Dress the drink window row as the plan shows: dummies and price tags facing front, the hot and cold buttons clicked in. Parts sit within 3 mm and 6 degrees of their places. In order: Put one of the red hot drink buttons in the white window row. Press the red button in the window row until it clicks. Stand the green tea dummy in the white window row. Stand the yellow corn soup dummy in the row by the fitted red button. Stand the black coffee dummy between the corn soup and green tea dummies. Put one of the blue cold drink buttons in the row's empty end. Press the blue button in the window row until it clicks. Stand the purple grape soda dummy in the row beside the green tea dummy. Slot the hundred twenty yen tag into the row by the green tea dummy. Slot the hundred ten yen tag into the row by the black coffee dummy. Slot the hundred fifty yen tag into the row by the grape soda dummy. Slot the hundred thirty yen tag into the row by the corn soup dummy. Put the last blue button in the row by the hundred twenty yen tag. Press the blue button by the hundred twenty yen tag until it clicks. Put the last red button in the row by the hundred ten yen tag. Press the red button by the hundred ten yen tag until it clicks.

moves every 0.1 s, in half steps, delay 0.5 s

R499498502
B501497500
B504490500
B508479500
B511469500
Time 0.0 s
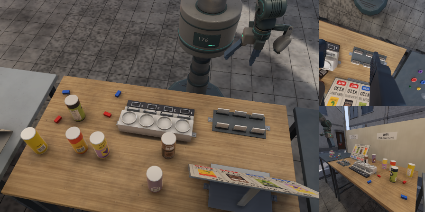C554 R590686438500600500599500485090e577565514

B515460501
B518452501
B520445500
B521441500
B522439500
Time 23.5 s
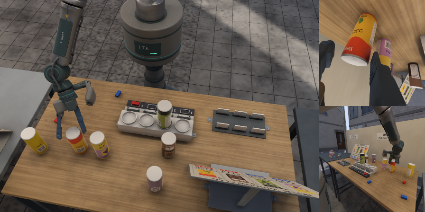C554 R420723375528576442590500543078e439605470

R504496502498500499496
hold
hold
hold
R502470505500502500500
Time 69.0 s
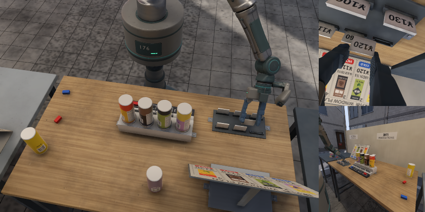C554 R599733392488574434599500483051e557618481

R400488530
R399488527
R397488527502500501500
R399490523
R399492517503502499500
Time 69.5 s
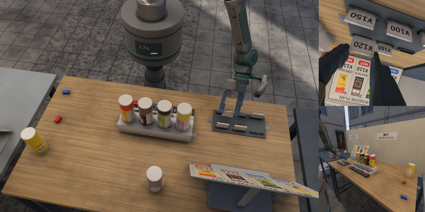C554 R574731402487573432598501482051e546601483

R410492508503502499500
R418492501
R415490493
R406490489
R405492486
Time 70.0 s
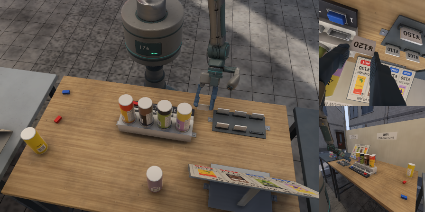C554 R549728409488573433598501482051e536593481

R411496487
R435504492
R463514498
R486512502
R495504502
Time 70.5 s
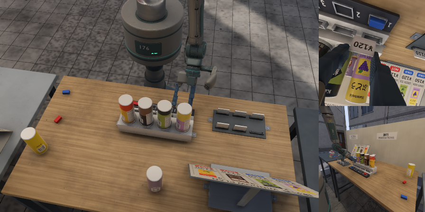C554 R525727408488574434598500482051e521588477

hold
hold
hold
hold
hold
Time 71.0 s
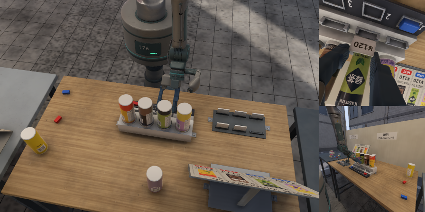C554 R511729406488574434598500482051e511589472

hold
R498498499
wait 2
R498496504
R500498504
R502502501500498500500
R503506499
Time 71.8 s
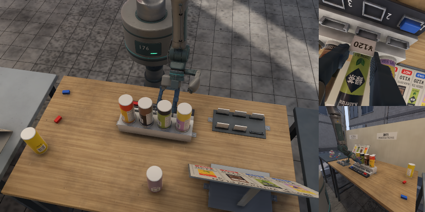C554 R510729405487574434598500482051e511589471

R500506500
R499506502
R498506504
R498508504
R498508504
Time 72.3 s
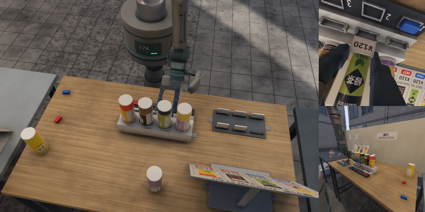C554 R511730405488574434598500482051e512589471

R499508502
R499508502
R498508504
R498508504
R498506504
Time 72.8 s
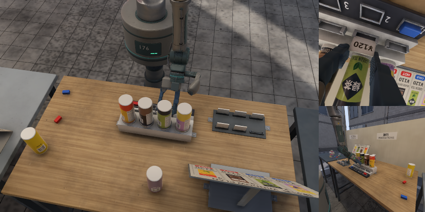C554 R511733405488574434598500482051e512592469

hold
hold
hold
hold
R499498502500500500510
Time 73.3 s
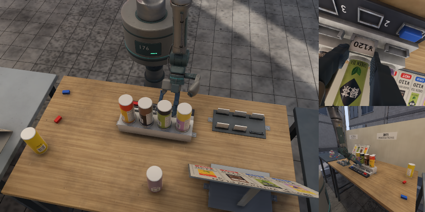C554 R511736405488574434598500482051e513594468

R499498502500500500508
hold
R497496501
R497492501
R501482503
R506474505
R513472506
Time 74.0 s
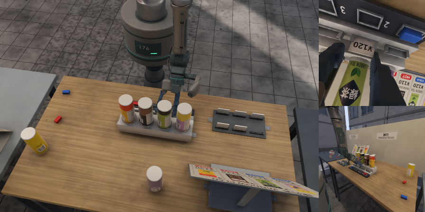C554 R511736405488574434598500482059e513595467

R524476511
R544486519
R562494518
R574498506
R579500493497500501500
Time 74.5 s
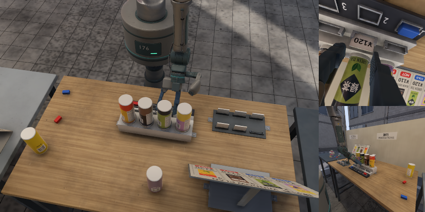C554 R512732405488574434598500482059e513592469

R585502478497502501500
R590502474499502502500
R594502474
R595502476501498498500
R592502479502498496500
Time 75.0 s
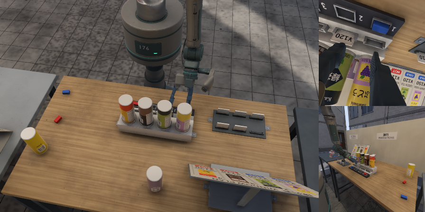C554 R528730408487574434598501482059e522591475

R585500483502498496500
R580500480
R573500477499500497500
R564500477
R549498481
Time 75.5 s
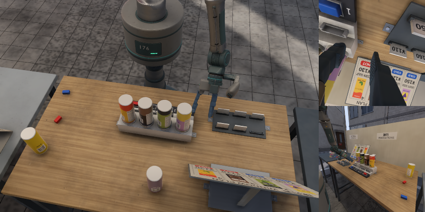C554 R553732400486574434598502481059e536598477

R523498493
R504496500
hold
hold
R494514493500498500500
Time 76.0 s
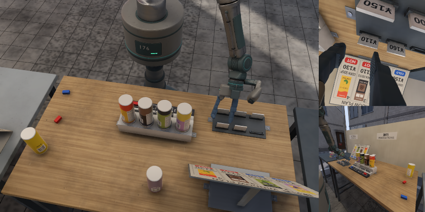C554 R574733393487574434598501481059e546607478

R492530485
R493534488498498499500
R495524496498498499489
R495510502
R494500504
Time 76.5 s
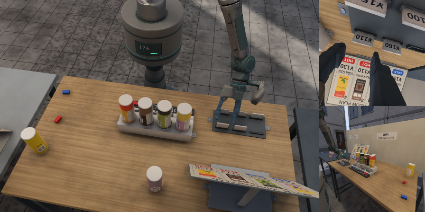C554 R575733393487574434598500481059e547607478

hold
R497498501500500500494
R499498502
hold
hold
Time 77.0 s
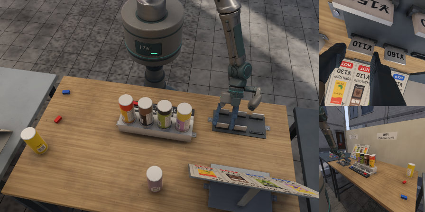C554 R574740390488574434599500483052e547613475

hold
R496480505
R488464506
R465456514
R440458525
R418458534500502500500
R404462539
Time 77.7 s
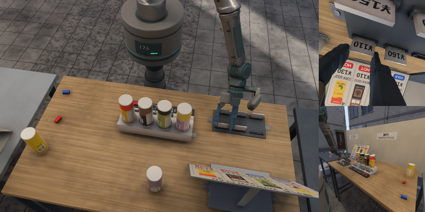C554 R574740390488574434599500483051e547613475

R402464538
R406466535
R409466530
R407466523499502502500
R401468522
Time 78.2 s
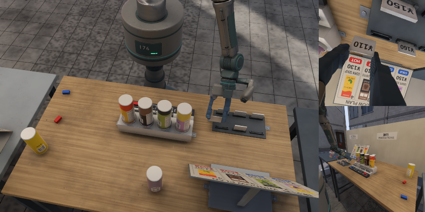C554 R562730395489574434599500483051e540600477

R396472528499502502500
R392478531
R392486531
R400502524502502501500
R409516515
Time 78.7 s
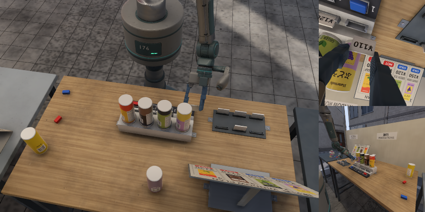C554 R537721403488574433598500483051e525586480

R417530498
R425540491
R443544491
R462538495
R482522500
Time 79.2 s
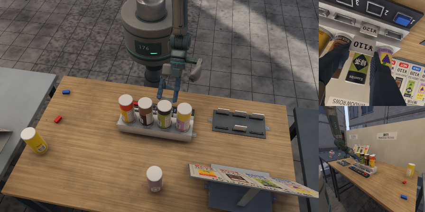C554 R509718411488574434598500482051e508579481

hold
hold
hold
R500498500
R501502498501498498500
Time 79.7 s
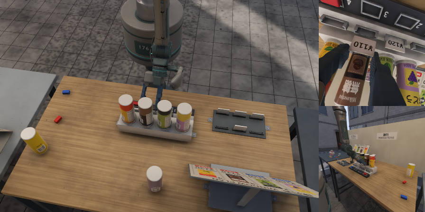C554 R492728409488574434598500482051e498587470

R501504498500498496500
R500506500499498497500
R499508502
R499508502
R499508502
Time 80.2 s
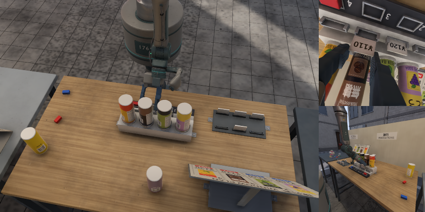C554 R491729409487574434598500481051e497588469

R499508502
R499506502
R499506502
R499508502
R499510502
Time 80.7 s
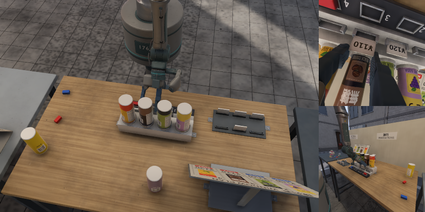C554 R491732408489574434599499483051e497590467

R499508502
hold
hold
R499498502500500500510
R499498502500500500508
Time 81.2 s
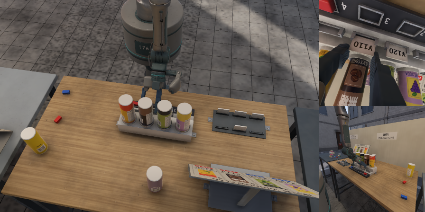C554 R491734408489574434599499483051e497592466

hold
hold
R499494502
R501484503
R505472503
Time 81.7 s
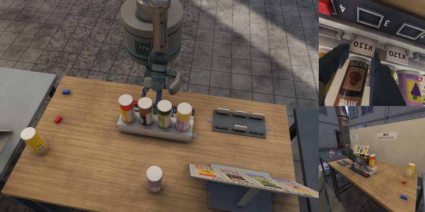C554 R491736408489574434598499483051e497593465

R519468502
R533470505
R550476502
R565482502
R580484495499502502500
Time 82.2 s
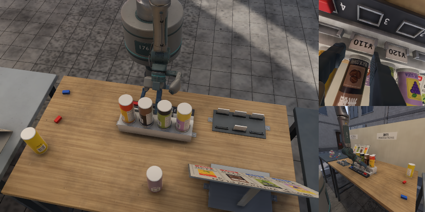C554 R492734408489574434599499483059e497592465

R592486493496502503500
R603490493
R606492495497500501500
R609494498
R610498506
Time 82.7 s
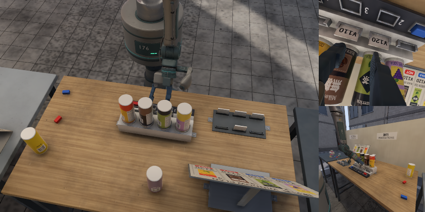C554 R505728408489574434598499482059e505587472

R610504510
R609506514
R607510517501500498500
R604514523504498497500
R594516522504498497500
